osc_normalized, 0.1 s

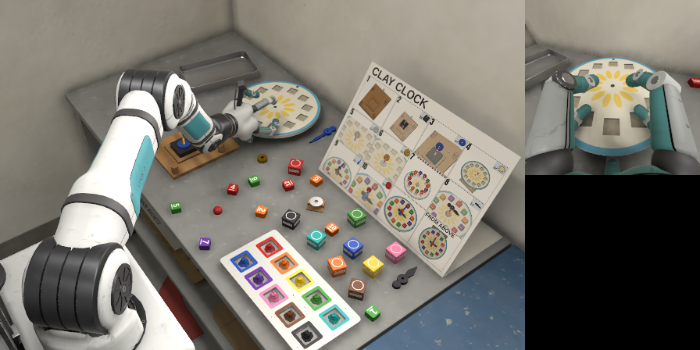R 714 539 840, 88 34 -34, -5 -65 -76, 74, tips 0 -45 147, 43 -14 147, 27 37 147, -26 36 147, -43 -14 147. Base. Camera 2 -549 1838, 40 61 -69, 82 -57 -3

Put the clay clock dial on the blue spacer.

[0.000, 0.000, 0.000, 0.000, 0.000, 0.000, 0.19, 0.000, 0.000, 0.000, 0.000, 0.000, 0.000, 0.000, 0.000, 0.000, 0.000, 0.000, 0.000, 0.000, 0.000, 0.000, 0.000, 0.000, 0.000]
